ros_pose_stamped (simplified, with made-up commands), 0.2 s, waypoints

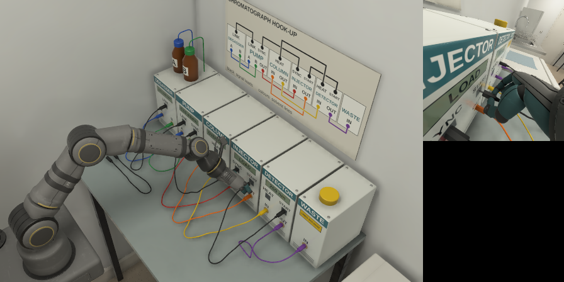R 638 -194 117, 51 1 -86, 2 -100 0, 2, tips 15 29 90, 15 49 91, 6 38 52. Base. Camera 20 -854 1163, 44 59 -68, 79 -61 -1
pose: {position: {x: 0.6383, y: -0.1938, z: 0.1168}, orientation: {x: -0.964, y: -0.008, z: -0.264, w: 0.001}}
gripper: {position: 0.0016}
thumb: {thumb_x: 0.0150, thumb_y: 0.0291, thumb_z: 0.0899}
index: {index_x: 0.0152, index_y: 0.0486, index_z: 0.0914}
middle: {middle_x: 0.0056, middle_y: 0.0381, middle_z: 0.0523}
base: {forward: 0.0000, left: 0.0000, turn_left: 0.000}

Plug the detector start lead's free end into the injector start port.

pose: {position: {x: 0.6446, y: -0.1929, z: 0.1167}, orientation: {x: -0.966, y: -0.008, z: -0.260, w: 0.000}}
gripper: {position: 0.0005}
thumb: {thumb_x: 0.0175, thumb_y: 0.0456, thumb_z: 0.0804}
index: {index_x: 0.0187, index_y: 0.0326, index_z: 0.0809}
middle: {middle_x: 0.0056, middle_y: 0.0381, middle_z: 0.0527}
base: {forward: 0.0000, left: 0.0001, turn_left: 0.000}
